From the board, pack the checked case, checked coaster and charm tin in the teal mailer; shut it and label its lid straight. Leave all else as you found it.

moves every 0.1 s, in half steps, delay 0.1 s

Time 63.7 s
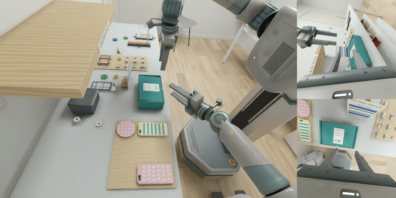C549 R524610406500600500497500600070e556525484 L535621373444519581534594501050e609598243

hold
hold
hold
hold
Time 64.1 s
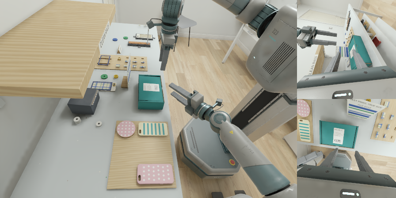C549 R524610406500600500497500600070e556525483 L536621373444519581534594501050e609598243

hold
hold
hold
hold
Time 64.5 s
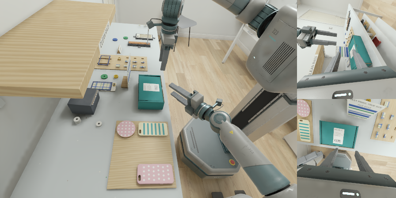C549 R524610406500600500497500600070e556525483 L536621373444519581534594501050e609598243

done
